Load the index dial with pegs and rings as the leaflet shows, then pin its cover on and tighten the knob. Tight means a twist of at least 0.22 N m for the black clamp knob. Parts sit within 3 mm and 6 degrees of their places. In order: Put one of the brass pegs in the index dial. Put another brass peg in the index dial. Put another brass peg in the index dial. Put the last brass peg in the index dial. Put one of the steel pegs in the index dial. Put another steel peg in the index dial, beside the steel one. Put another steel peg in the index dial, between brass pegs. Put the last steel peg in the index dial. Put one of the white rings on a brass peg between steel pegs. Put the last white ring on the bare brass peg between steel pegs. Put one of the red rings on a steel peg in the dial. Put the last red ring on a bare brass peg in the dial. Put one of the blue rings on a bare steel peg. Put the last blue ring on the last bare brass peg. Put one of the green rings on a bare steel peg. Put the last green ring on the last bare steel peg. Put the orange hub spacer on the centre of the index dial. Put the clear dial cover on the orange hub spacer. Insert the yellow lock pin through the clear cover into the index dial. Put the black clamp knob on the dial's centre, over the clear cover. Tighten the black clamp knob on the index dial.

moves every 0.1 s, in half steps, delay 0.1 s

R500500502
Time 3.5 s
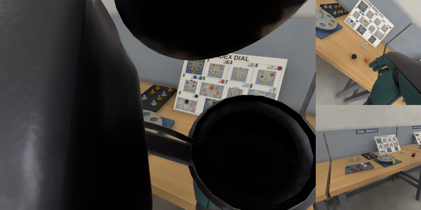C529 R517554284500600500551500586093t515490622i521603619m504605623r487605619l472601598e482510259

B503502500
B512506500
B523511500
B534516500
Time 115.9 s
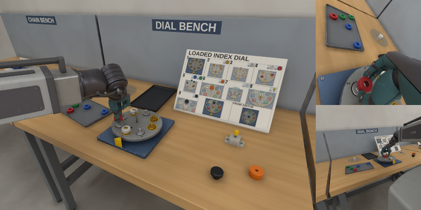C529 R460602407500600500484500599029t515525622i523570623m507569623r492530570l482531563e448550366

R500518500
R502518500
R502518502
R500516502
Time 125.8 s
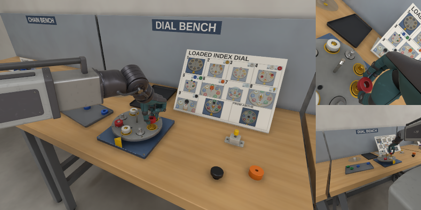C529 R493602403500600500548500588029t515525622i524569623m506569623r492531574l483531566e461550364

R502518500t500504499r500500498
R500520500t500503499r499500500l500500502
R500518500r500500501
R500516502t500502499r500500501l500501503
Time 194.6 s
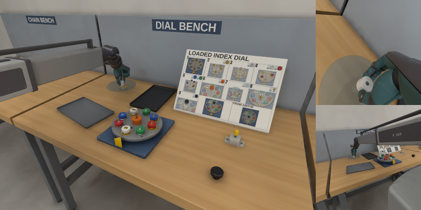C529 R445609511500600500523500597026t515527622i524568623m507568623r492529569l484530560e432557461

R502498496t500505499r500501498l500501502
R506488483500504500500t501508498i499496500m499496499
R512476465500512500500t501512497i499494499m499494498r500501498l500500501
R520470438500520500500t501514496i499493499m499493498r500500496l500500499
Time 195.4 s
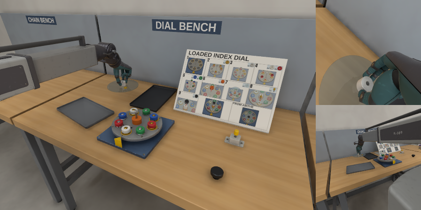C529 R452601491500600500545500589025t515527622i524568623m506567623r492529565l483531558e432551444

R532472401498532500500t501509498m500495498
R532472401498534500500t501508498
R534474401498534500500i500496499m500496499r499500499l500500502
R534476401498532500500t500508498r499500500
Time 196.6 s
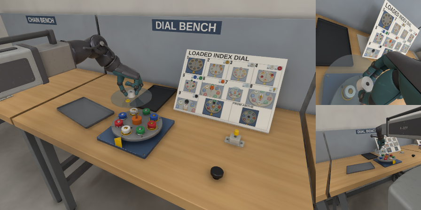C529 R472586428500600501593500538026t515526622i524567623m506567623r492529566l483531559e432537394

R528502419498526500500
R518518450498516500500
R508530481498508500500
R504522498
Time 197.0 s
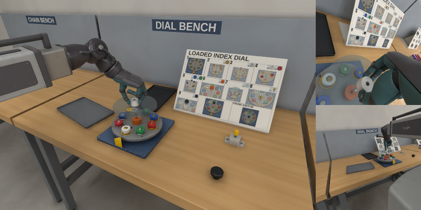C529 R477587411500600501598500521026t515526622i524567623m506567623r492529566l483531559e434538384

hold
hold
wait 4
R500500502
hold
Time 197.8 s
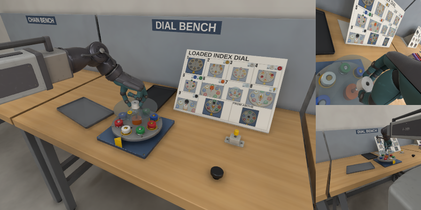C529 R477590411500600500598500519026t515526622i524567623m506567623r492529566l483531559e434540384

hold
hold
R500502500500498500500t502508498i499496500
R500506498500496500500
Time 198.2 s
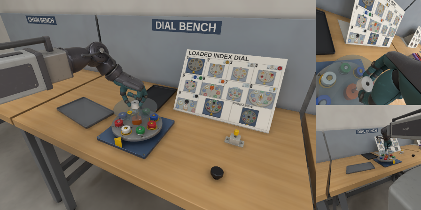C529 R477590411500600500598500519026t515526622i524567623m506567623r492529566l483531559e434540384

R500510498
R502514500t500507498r500500499l501500502
R502518502t500506498i499497499m501497499r500500501l501500503
R502522502t500505499m501498499r500500502l501500504
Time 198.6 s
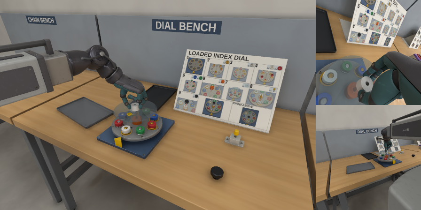C529 R477593411500600500598500521026t516526622i524568623m506567623r492529566l483531559e434542383

R500532500t500504499i500498499r499501503l500500505
R500536500t500506499i500497500m500497499r499501503
R502530500t500509497i499495499m499495498r499500500
R500522500t500511497i499494499m499494498r500500496l501500498
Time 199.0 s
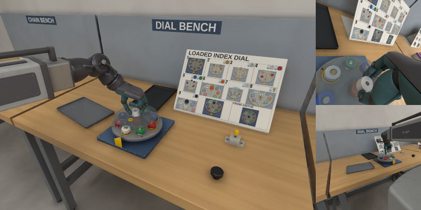C529 R477599411500600500598500521027t516526622i524568623m507568623r491530571l482531563e434547383

R500510500t500509497r500499496
Rr500499496l501500497
Rt500510497i499494499r500500496l501500497
Rm500494498r500500496
Rt500508498i499495499m500495499r500500498
Rt500503500i500498500m500498500r500500501l500500501
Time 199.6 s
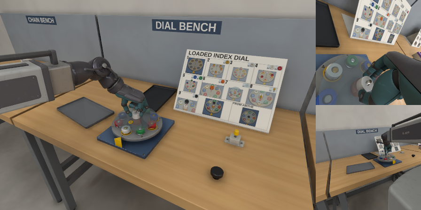C529 R477601411500600500598500521026t516527622i524568623m506568623r492529567l483530559e434550383

R502498500t500499500i500501500m500501500r500500502l500500502
hold
Rt500499500i500501500
Rt500499500i500501500m500501500
Rt500497500i500503500m500503500
Rt500495500i500505500m500506500r500500503l500500502
Rt500496500r499502505l500501505
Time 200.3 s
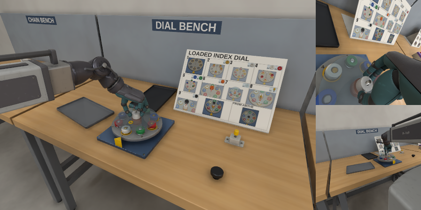C529 R477601411500600500598500521032t515524622i524571623m506571623r492529568l482530560e434550383

Rm500503500r499502505
R500496500r500502505
R500476500r500501503l500501502
R504454500t500503500i500496500m500497500r500500504l500501507
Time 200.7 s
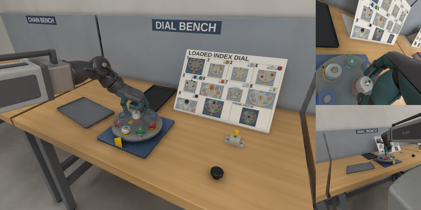C529 R477600411500600500598500521039t515521622i524575623m506575623r491531574l482531564e434549383

R523446497t500506500i500493500m500494500r500500503l500501506
R543454491m500494500
R570468484t500502500i500497500m500498500
R593482481500502500500t500505499i499496500m500496499r500500499
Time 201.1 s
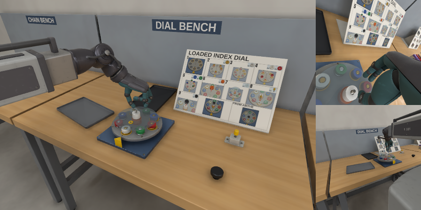C529 R483590410500600500598500521028t515526622i524568623m506569623r492531578l482532570e438541383

R603494478t500501500i500499500m500498500r499500500
R603500478500502500500t500501500
R602504476
R602506476500502498500
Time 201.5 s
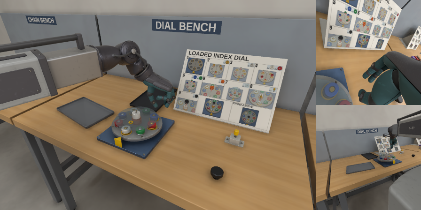C529 R505588405499600500598501520024t515527622i524567623m506567623r491531578l482532570e457539381

R603510478r501500499
R601512478500502498500
R601514478
R601516478500502498500
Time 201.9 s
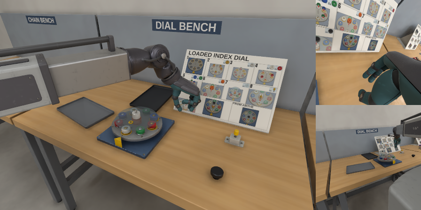C529 R527590399499600500598501519025t515527622i524567623m506567623r492532578l482532570e477540378

R601518478
R599520478500502498500
R599522478
R599522478498502498500
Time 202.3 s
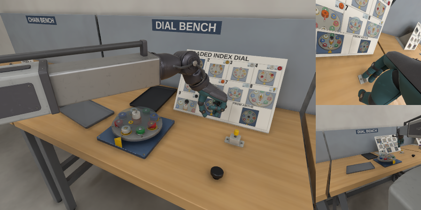C529 R549594395499600500598501518025t515527622i524567623m506567623r492532578l482532570e498543375

R595524479
R585528482500502500500
R558530487
R531528494500502498500
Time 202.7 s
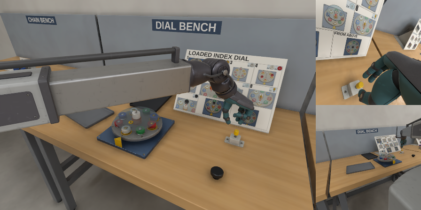C529 R569599390499600500599501516025t515527622i524567623m506567623r492532578l482532570e518548373

R510518499
hold
hold
hold
hold
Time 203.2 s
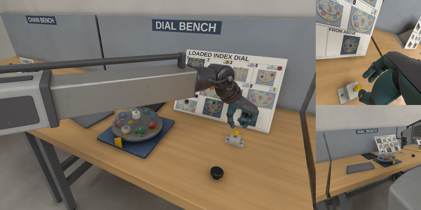C529 R571603389500600500599500516025t515527622i524567623m506567623r492532578l482532570e521551372

hold
hold
R498498502
hold
R500500502
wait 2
R500508502
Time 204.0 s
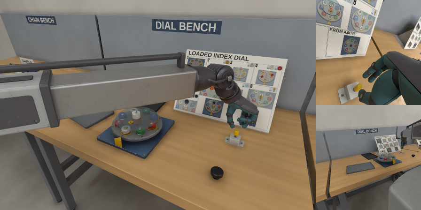C529 R571603390500600500599500516025t515527622i524567623m506567623r492532578l482532570e521552372

R500518502
R500526502
R500528502
R500526502
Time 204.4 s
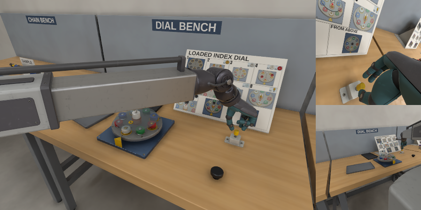C529 R571605390500600500599500516025t515527622i524567623m506567623r492532578l482532570e521555372

R498522502
hold
R500502500
Rt500502500i500496500m500497500
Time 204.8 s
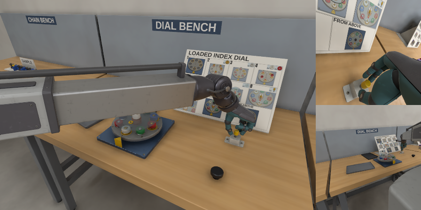C529 R571611390500600500599500516025t515527622i524567623m506567623r492532578l482532570e521559372

Rt500505500i500493499m500494499
Ri500493499m500494500
Rt499505500i500495499m500495500
Rt499504500m500496500
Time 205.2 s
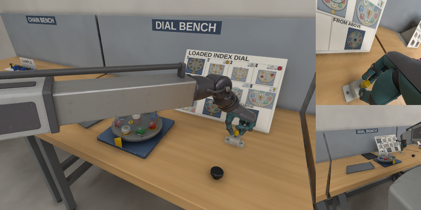C529 R571611390500600500599500516017t516530622i524562623m506563623r492532578l482532570e521558372

Rt500504500
Rt500499500m500499500
hold
hold
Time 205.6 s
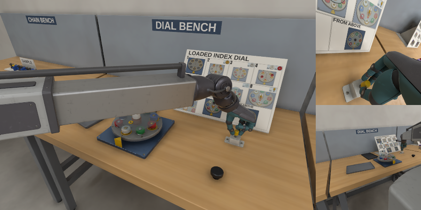C529 R571610390500600500599500516011t515533622i524559622m506560623r492532578l482532570e521558372

hold
hold
Rt501506499i499503501m500497499
Rt501509497i499501500m500495498r500499496l501499497
Rt500506498i500502500m500497498l501499496
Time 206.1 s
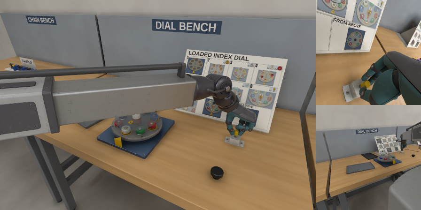C529 R571610390500600500599500516012t515532622i524559622m506559623r492532578l482532570e521558372

Rt500504499i500499500m500496499r500499496
Rt499504499m500495498r500499496l501500497
Rr500499496l501500497
Rt500505499r500499496l501500497
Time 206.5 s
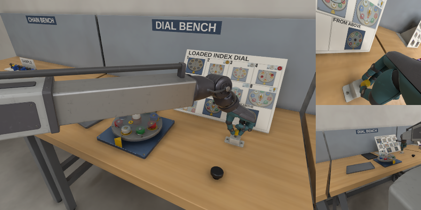C529 R571610390500600500599500516010t516535622i524561623m506559623r492530574l482531566e521558372

Rt500507498i500498500m500495498r500499496l501500497
R500496502m500494498r500499496l501500497
R500478502t500508498r500499496l501500497
R500458502m499493498r500500496
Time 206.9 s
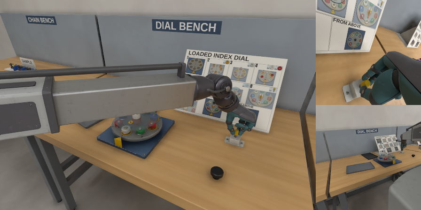C529 R571610390500600500599500516009t515535622i524560622m507559623r492529569l483531562e521558372

R500450500
R500456500
R500474502t499506498m500495498r499501498
R500490502t499505498m500496498r499500499l501500501
